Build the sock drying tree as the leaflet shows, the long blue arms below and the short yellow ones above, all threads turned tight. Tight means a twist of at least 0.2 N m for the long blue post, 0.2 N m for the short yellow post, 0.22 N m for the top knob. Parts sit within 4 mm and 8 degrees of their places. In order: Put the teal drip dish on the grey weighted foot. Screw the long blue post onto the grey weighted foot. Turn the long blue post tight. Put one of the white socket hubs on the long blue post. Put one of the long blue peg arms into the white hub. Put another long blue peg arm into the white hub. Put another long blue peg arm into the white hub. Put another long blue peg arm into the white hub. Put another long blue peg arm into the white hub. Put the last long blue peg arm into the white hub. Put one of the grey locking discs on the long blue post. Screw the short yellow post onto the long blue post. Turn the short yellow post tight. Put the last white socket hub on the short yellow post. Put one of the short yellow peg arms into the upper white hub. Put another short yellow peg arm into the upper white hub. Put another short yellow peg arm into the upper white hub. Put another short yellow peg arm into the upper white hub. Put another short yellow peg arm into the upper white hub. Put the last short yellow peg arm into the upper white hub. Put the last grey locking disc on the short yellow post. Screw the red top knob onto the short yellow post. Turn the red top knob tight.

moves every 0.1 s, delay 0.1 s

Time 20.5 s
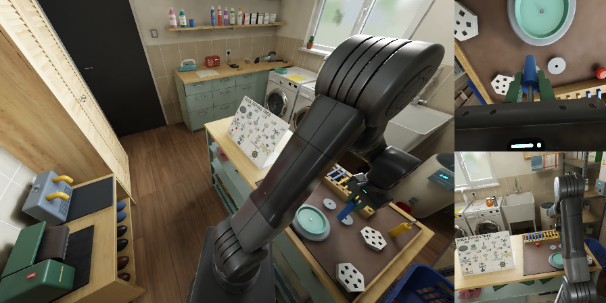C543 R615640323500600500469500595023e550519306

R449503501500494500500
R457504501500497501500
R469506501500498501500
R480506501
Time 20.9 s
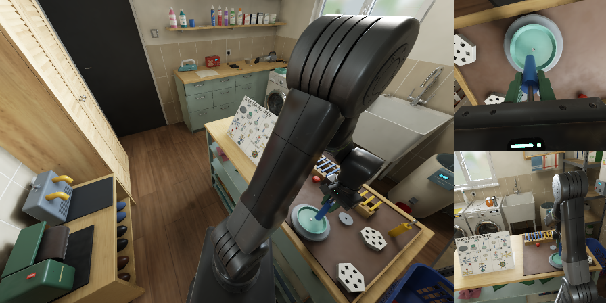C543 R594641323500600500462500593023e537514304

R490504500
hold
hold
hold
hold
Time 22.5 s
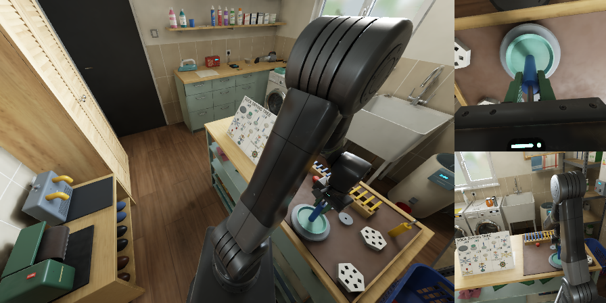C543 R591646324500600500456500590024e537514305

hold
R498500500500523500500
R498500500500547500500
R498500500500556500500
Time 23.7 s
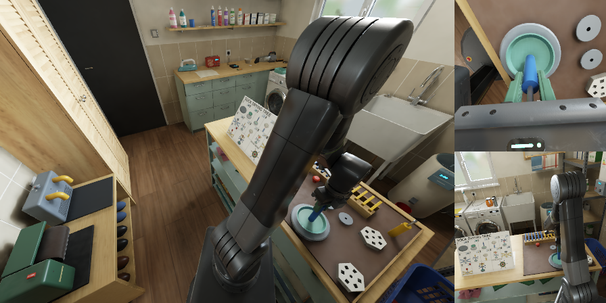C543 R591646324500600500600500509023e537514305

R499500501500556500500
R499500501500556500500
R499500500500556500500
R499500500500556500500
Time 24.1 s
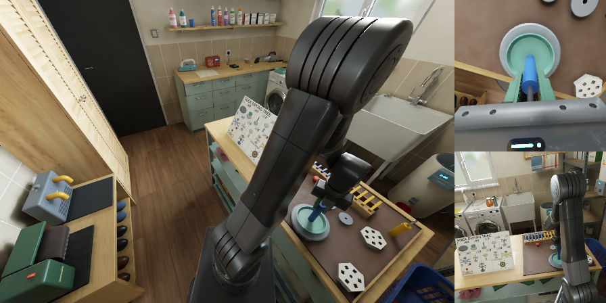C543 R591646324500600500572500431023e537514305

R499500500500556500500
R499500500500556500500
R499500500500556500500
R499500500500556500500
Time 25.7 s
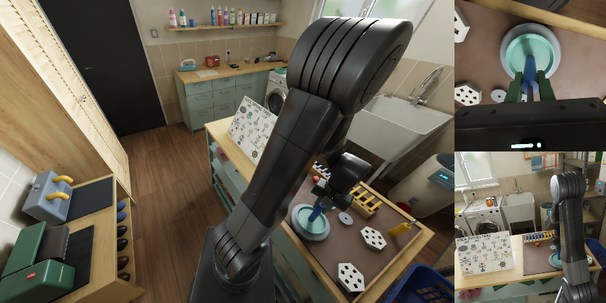C543 R591646324500600500428500570023e537514306

hold
R499500500
hold
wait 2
R499499500500475500500
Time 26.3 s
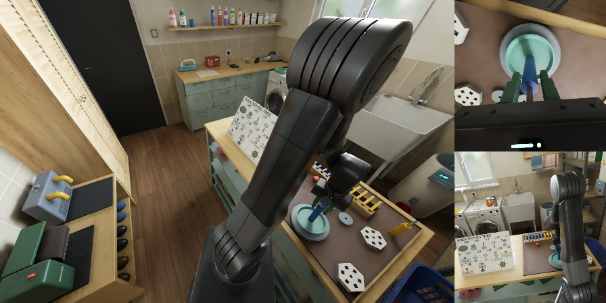C543 R591646324500600500429500570032e537514306

R499499500500450500500
R499500500501441500500
R499500499501441500500
R499500499500441500500
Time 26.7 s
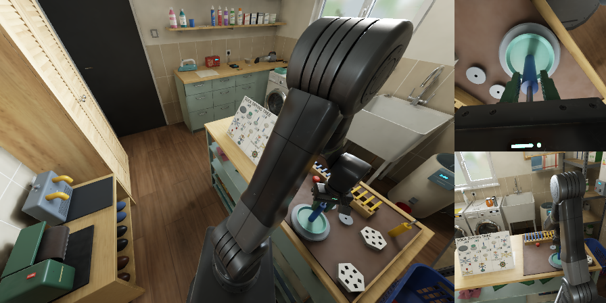C543 R591646324500600500400500507032e537514306

R499499500500440500500
R499499500500440500500
R499500500500441500500
R499500500500441500500
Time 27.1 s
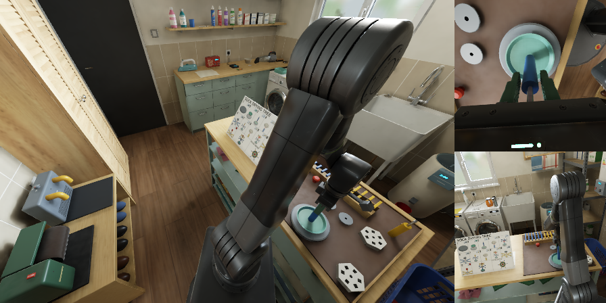C543 R591646324500600500432500426032e537514305

R499500500500440500500
R499499500500440500500
R499499500500441500500
R500499500500441500500
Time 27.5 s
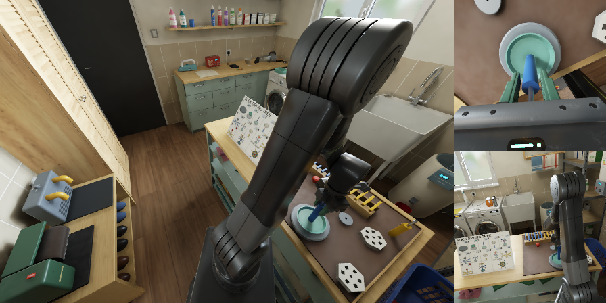C543 R591646324500600500516500401032e537514306

R500500499500441500500
R499500499500441500500
R499500500500440500500
R499499500500440500500
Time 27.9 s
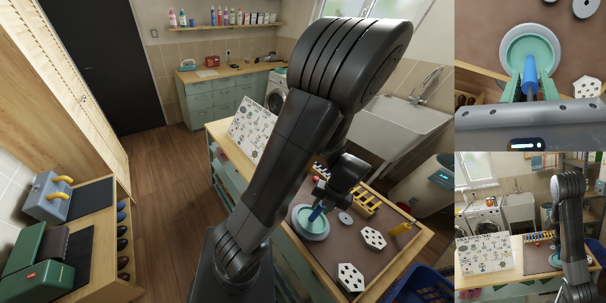C543 R591646324500600500587500451032e537514306

R499499500500441500500
R499500500500441500500
R499500500500440500500
R499499500500440500500
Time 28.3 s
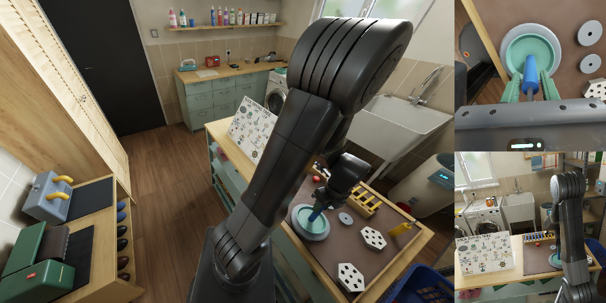C543 R591647324500600500593500538032e537514306

R499499500501445500481
R499500500501466500500
R499500500500488500500
hold
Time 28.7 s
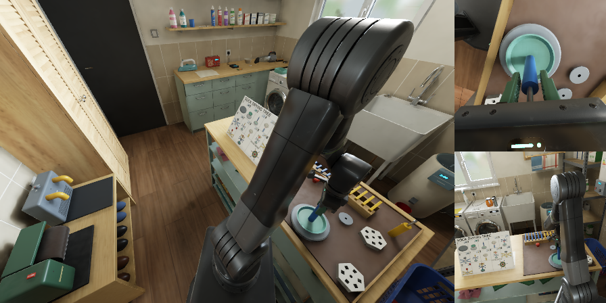C543 R591646324500600500552500586032e537514305

hold
hold
R499499500500504499500
R499499500500525499500
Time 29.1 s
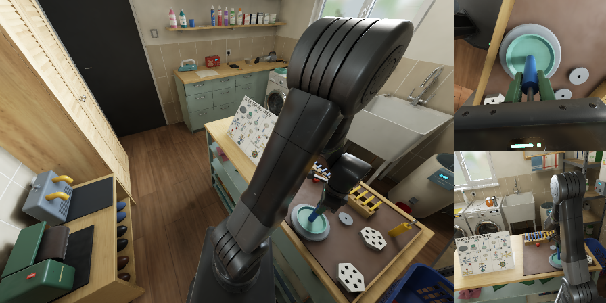C543 R591646324500600500552500585023e537514306

R499499500500547500500
R499499500500557500500
R499499500500559500500
R499499500500560500500
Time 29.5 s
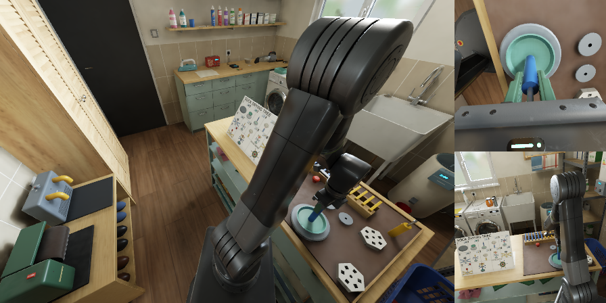C543 R591647324500600500595500533023e537514305

R499499500500560500500
R499499500500559500500
R499499500500559500500
R499499500500560500500
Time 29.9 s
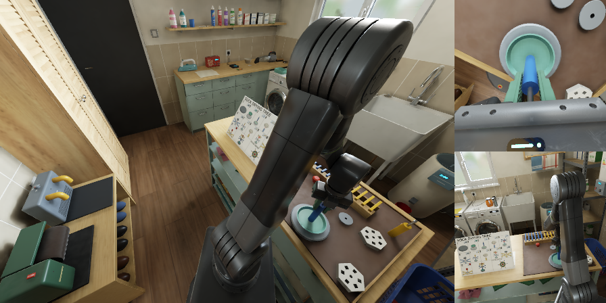C543 R591647324500600500584500446023e537514306

R499499500500560500500
R499499500500559500500
R498499500500559500500
R498499500500560500500
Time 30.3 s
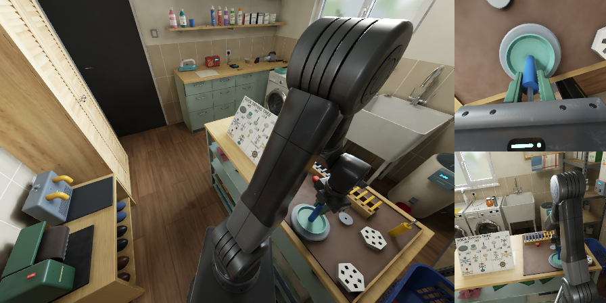C543 R591647324500600500510500401023e537514306

R499499500500560501500
R499499500500559501500
R498499500500559500500
R498499500500560500500
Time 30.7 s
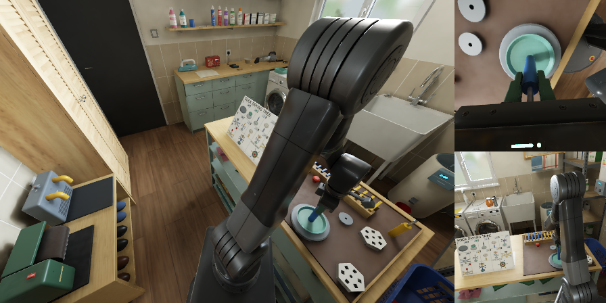C543 R591647324500600500429500430023e537514306

R499499500500560500500
R499499500500560500500
R499499500500559500500
R499499500500559500500
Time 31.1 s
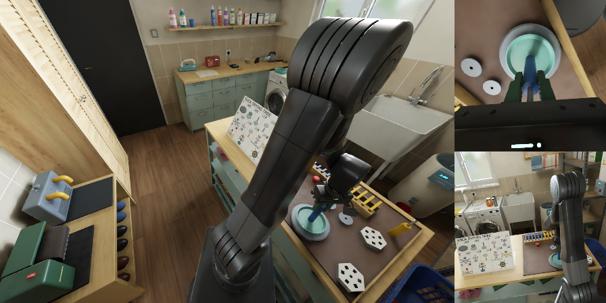C543 R591647324500600500401500513023e537514306

R499499500500555500510
R499499500500535500509
hold
R499499500500502500500
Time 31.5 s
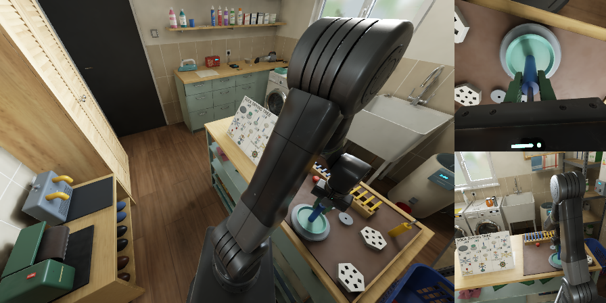C543 R591647324500600500428500570033e538514306

hold
R499500500
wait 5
R499500500500475500500
R499500500500450500500
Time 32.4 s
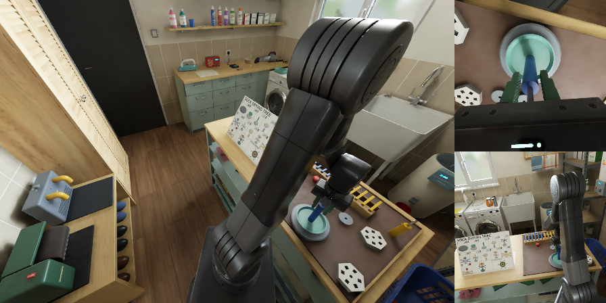C543 R591647324500600500429500570032e538514306

R499499500500441500500
R499499500500441500500
R499499500501441500500
R499500500501440500500
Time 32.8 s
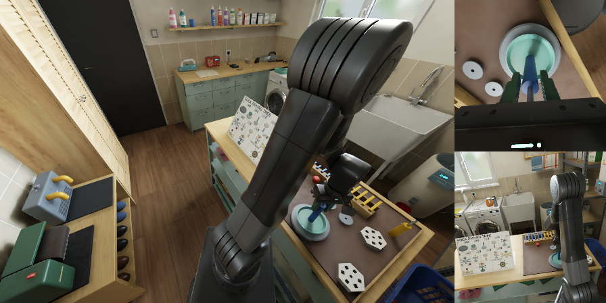C543 R591647324500600500400500496032e537514306

R499500499500440500500
R499500500500441500500
R499499500500441500500
R499499500500440500500
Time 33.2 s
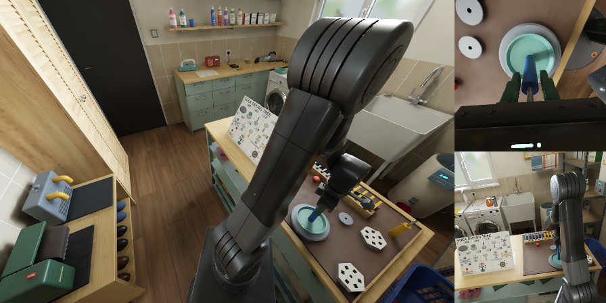C543 R591647324500600500441500419032e538515306

R499499500500440500500
R499500500500441500500
R499500500500441500500
R499500500500441500500
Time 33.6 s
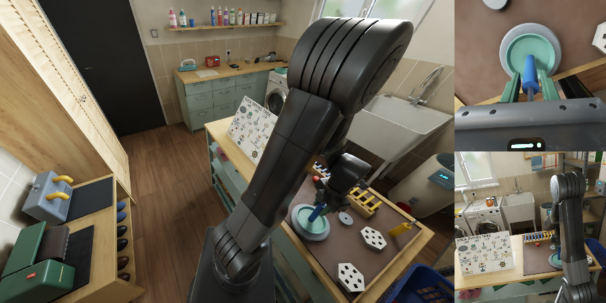C543 R591647324500600500527500404032e538514306

R499499500500440500500
R499499499500440499500
R499499499500441499500
R499500500500441500500
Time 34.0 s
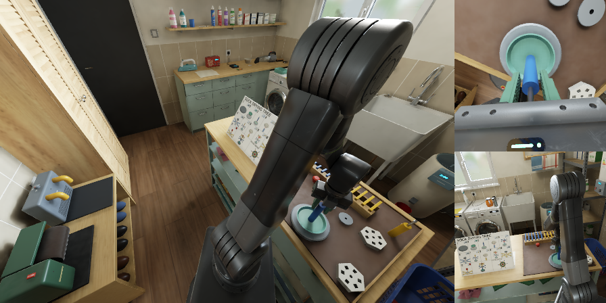C543 R591647324500600500592500461032e537514306

R499500500500441500500
R499500500500441500500
R499499500500440500500
R499499500500444500481
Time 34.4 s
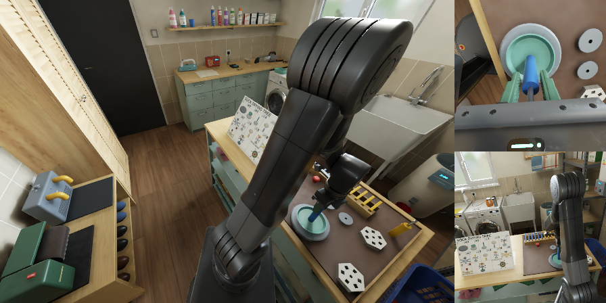C543 R591647324500600500588500548032e537514306

R499499500500466500500
R499500500500488500500
hold
hold
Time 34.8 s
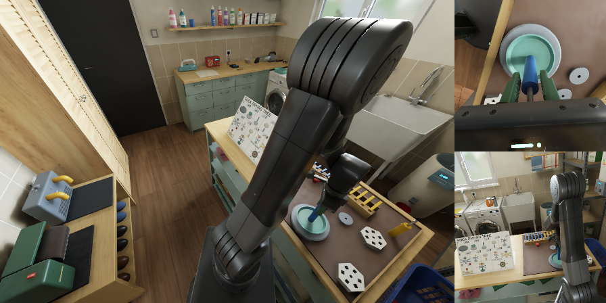C543 R591647324500600500551500586024e537514306

hold
R500499500500504500500
R500499500500525500500
R499500500500548500500
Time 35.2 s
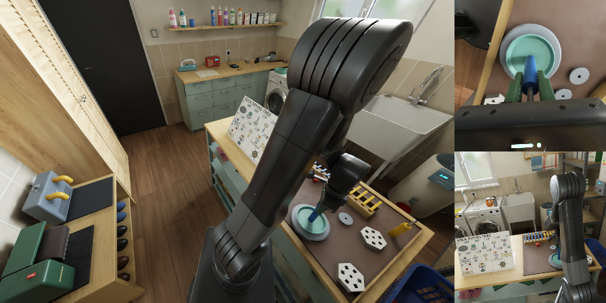C543 R591647324500600500553500585023e538514306

R499500500500558500500
R499500500500559500500
R499500499500559500500
R499500499500559500500
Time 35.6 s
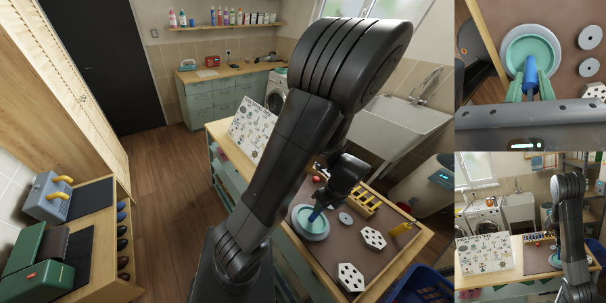C543 R591647324500600500598500522023e537514306

R499500499500560500500
R499500499500560500500
R499500499500559500500
R498500500500559500500
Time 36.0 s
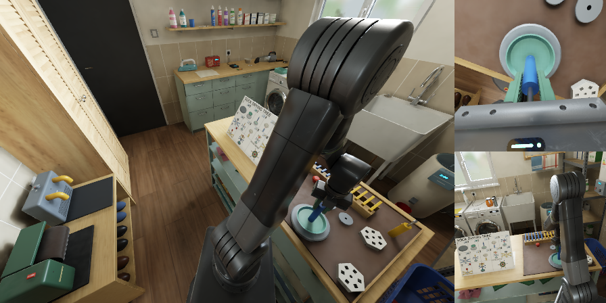C543 R591647324500600500578500437023e537514306

R498500500500560500500
R498500500500560501500
R498500500500559501500
R498500500500559500500
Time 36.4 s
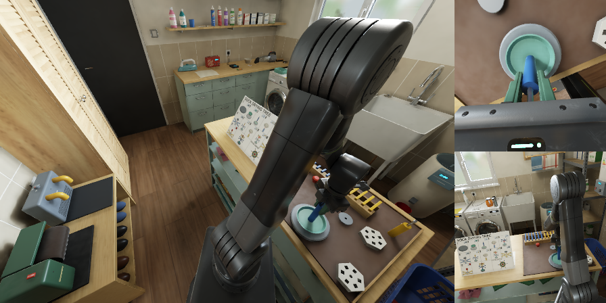C543 R591647324500600500499500400023e537514306

R498500500500560500500
R498500500500560501500
R498500500500559500500
R498500501500559500500
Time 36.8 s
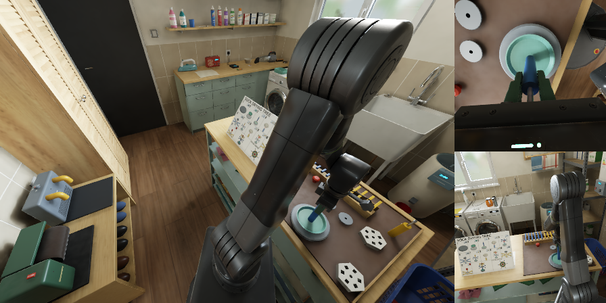C543 R591647324500600500421500439023e538514306

R499500501500560500500
R499500501500560500500
R499500501500560500500
R499500501500555500510
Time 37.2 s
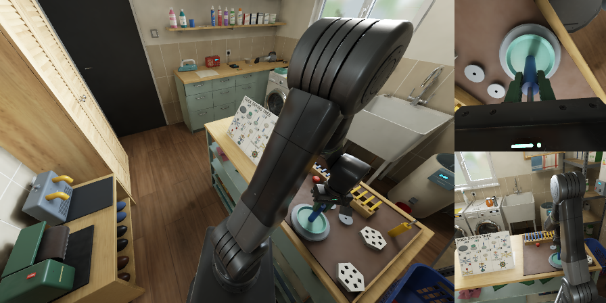C543 R591647324500600500403500524023e538515306

R499500501500534500509
R499500501500512500500
hold
R499500501500500500500
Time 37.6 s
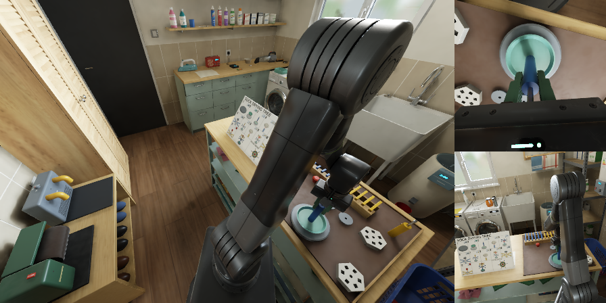C543 R591647324500600500428500570023e538515306

hold
hold
hold
R499499499500475500500
R499499499500450500500
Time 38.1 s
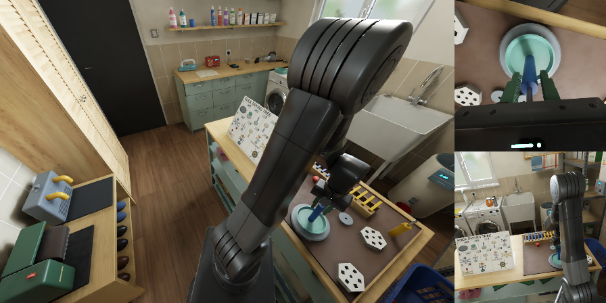C543 R591647324500600500429500570032e538515306

R499499500500441500500
R499500500500441500500
R500500500500441500500
R499499500500440500500
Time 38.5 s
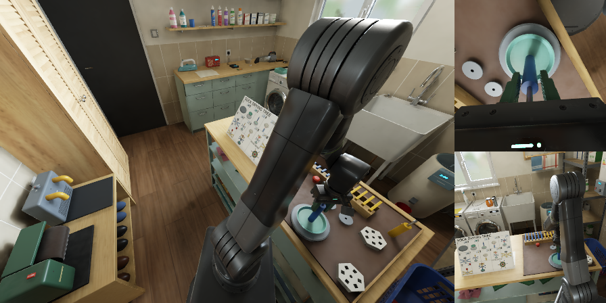C543 R591647324500600500400500496032e538515306

R499499500500440500500
R499500500500441500500
R499500500500441500500
R499499500500440500500
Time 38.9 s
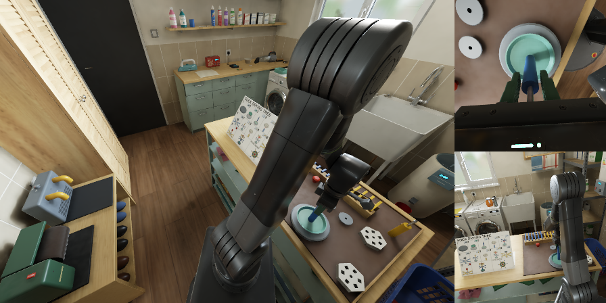C543 R591647324500600500441500419032e538515306

R499499499500440500500
R499500499500441500500
R499500500500441500500
R499500500500441500500
